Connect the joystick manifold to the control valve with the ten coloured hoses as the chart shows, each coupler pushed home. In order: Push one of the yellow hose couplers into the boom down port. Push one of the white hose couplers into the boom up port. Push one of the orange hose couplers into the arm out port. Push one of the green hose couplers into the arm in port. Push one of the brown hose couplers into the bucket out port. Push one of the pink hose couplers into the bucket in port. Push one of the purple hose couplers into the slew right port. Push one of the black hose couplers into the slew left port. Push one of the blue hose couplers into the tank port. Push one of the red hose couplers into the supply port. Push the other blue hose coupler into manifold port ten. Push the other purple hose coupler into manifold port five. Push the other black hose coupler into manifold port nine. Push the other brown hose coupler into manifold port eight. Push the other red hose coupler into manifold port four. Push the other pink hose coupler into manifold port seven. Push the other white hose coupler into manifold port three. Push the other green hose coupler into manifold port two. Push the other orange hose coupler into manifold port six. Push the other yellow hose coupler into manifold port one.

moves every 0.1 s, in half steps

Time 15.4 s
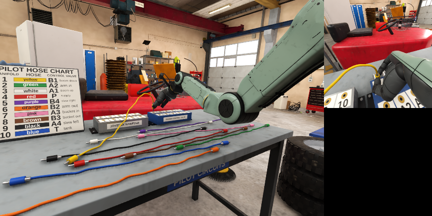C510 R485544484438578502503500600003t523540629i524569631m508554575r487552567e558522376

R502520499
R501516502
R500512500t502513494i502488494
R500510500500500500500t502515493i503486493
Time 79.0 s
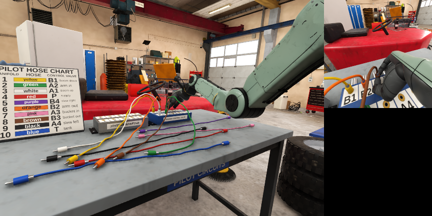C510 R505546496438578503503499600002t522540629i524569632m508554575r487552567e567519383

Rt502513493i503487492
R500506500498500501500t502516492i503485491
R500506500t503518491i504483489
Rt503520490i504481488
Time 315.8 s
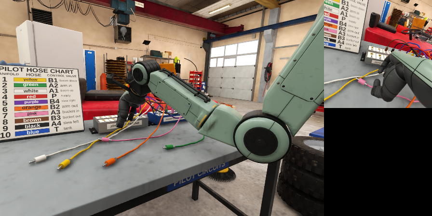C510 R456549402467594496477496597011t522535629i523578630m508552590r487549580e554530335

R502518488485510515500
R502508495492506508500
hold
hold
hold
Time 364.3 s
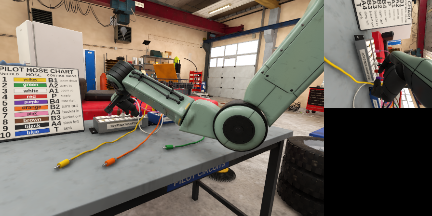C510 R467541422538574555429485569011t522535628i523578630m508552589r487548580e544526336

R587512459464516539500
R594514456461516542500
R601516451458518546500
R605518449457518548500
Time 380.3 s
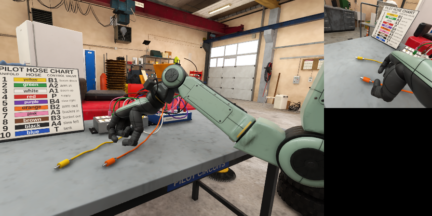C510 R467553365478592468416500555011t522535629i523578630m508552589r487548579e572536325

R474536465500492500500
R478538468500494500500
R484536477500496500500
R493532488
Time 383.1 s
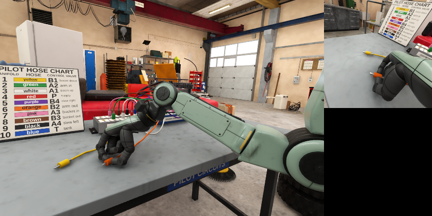C510 R462565358480592466414500550000t522543627i526570629m508554576r487552568e573536323

R499484503
R494466511506500500500t505518490i502484491
R487454525516498496500t504514493i501488494m500501499r500500499
R474446546527494491500t503510496i501492497m500501498r500500498
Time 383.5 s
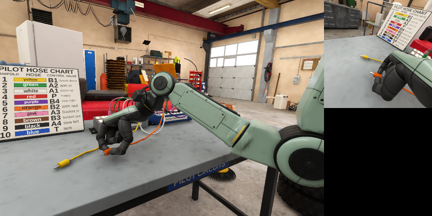C510 R460557363483595474413498549001t523542627i525570629m508554575r487552567e570536325

R461446566538492488500t503512494i502490496m500500499r500500499
R452450583548490486500t503515493i502488494
R447454592554490484500t502513494i502490495m500500501
R448456593556490483500t502514493i502487493
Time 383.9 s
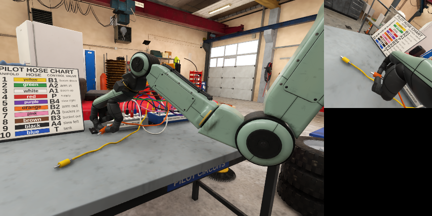C510 R450546383494599510409491541001t524543628i525571630m508554575r487552566e553530333

R447458592557488485500t502516492i503485492m500500501r500500501
R448458593557488485500t502518490i503483490
R449460595557488485500t503520489i504482489
R447462596557488487500i500481488
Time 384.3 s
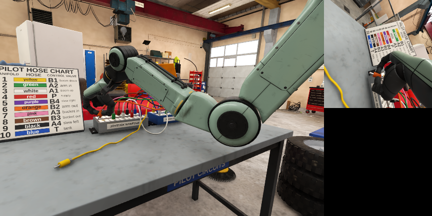C510 R439537406504587549405488527000t523543628i526570630m508554575r487552567e539523338

R448462593559488486500t504522488i500480488
R448462593558488484500i504481489
R451468595557488485500
R456478592554488488500
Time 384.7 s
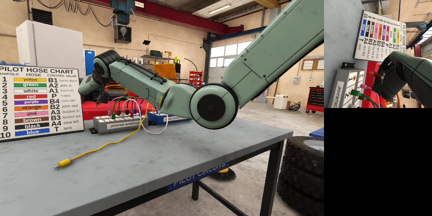C510 R428528429508558581401492515000t524544628i525571630m508554575r487552567e530515343

R461494584545490490500
R471520566534492492500
R484544550523494497500
R495558530
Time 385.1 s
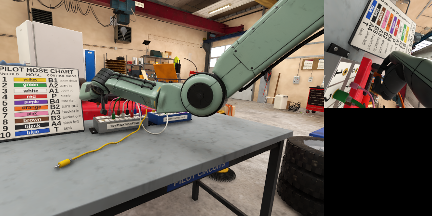C510 R423532443507538592401495510000t524544628i525571630m508554575r487552567e525510348

R500558515503496501500
R501544508
R502524504t502519490i503481490
R501510502t502515492i503484492
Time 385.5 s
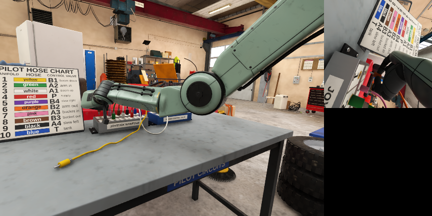C510 R423540445506538592401494508000t524544628i526571631m508554575r487552567e525509349

Rt501511494i501488494m500500499r500500499
Rt501509495i499490494
hold
Ri501490495
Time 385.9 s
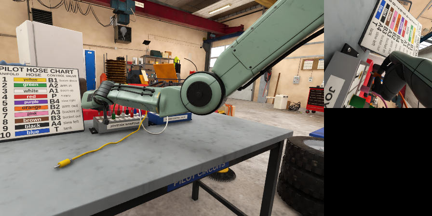C510 R423540445505538592401494508001t524543628i524571631m508554575r487552566e525509350

hold
hold
R502504499
R506508498
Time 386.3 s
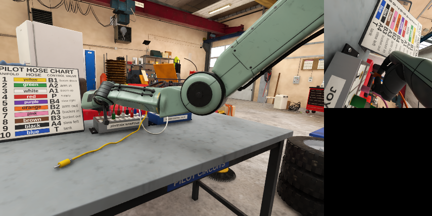C510 R423541445505538592401494508001t524543628i524571631m508554575r487552566e525509349

R506512500
R504516500
R504516498
R502512499
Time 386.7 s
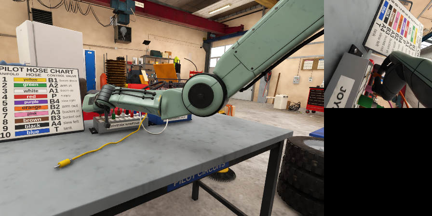C510 R424543445505538592401494508001t524543628i524571631m508554575r487552566e526510349

R500508500
Rt502512495i502488494m500500501r500500501
Rt502514493i503486492
Rt503516492i504484491
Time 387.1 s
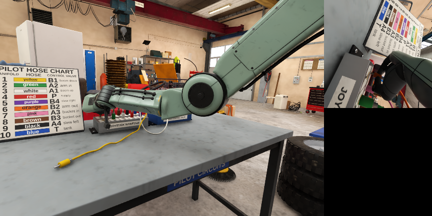C510 R424544445505538592401494508000t523543628i525571631m508554575r487552567e526510349

Rt503519490i504482489
R501510502500500500500t503522488i501478485
R504518500499500503500t503522487i497476483
R501516502501500508500i503477485
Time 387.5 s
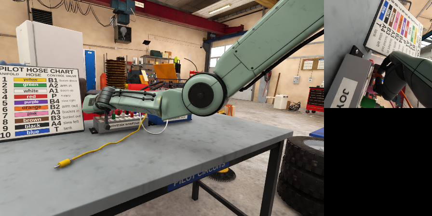C510 R424544445504538593401491508000t521544628i525571630m508554575r487552567e526510349

R501518502501500508500t507522487i504478486
R501522502499500509500
R501526502499500509500
R502524504500500506500
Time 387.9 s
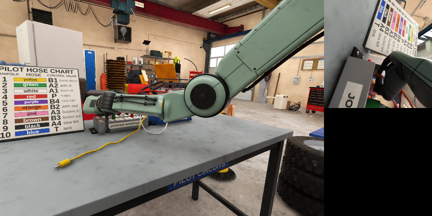C510 R424545445501537593402484508000t520544628i524571630m508554575r487552567e527511349

R502528504500500504500t505522487
R502530504
R502532504
hold
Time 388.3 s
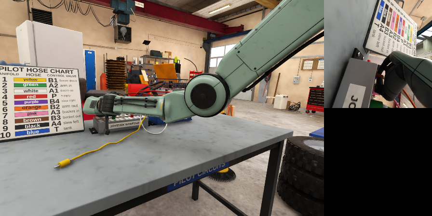C510 R423546445500537593402482508000t517544627i524571630m508554575r487552567e527510350

hold
R504528505
hold
R503530503
R504530500
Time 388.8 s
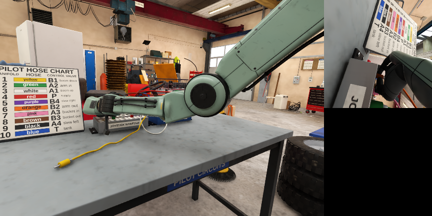C510 R423546445500537593402482508000t516544627i524571630m508554575r487552567e526510350

hold
hold
R503528503
hold
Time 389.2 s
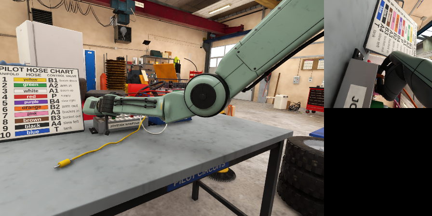C510 R423546445500537593402482508000t516544627i524571630m508554575r487552567e526510349

hold
R503522503498502494500
R503516503499502492500
R502508504499500487500
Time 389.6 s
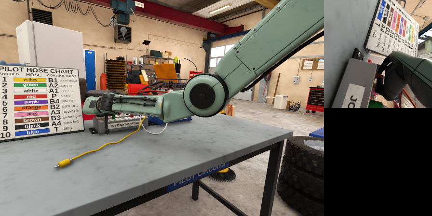C510 R423546445502538593401485508000t517544627i524571630m508554575r487552567e526510349

R501500502500500485500
R501496502501500487500
R501492502500500489500
hold
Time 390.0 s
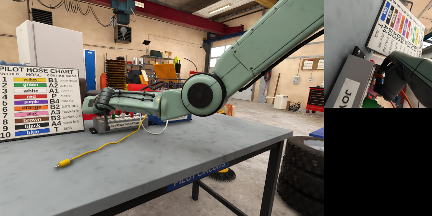C510 R423545445505538592401494508000t520544628i525571630m508554575r487552567e525510349

hold
hold
Rt502512494i502488494
Rt499500500i500499500
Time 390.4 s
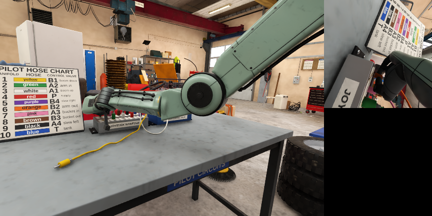C510 R423545445505538592401494508000t520544628i525571631m508554575r487552567e525510349

Rt500499500i500501500
hold
R501498502t500500499
Rt500499500i500501500
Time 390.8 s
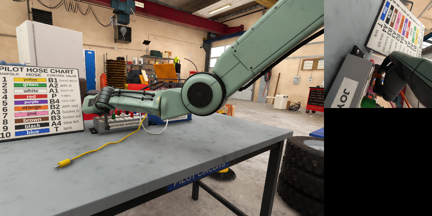C510 R423545445505538593401494508003t520542628i524572631m508554575r487552567e525510349

Rt499495500i499505499m500500501r500500501
Rt501492501i499506499m500499506r500498505
Rt502493501i499505500m500499507r500499506
Rt502497501i499502501m500500507r500499506
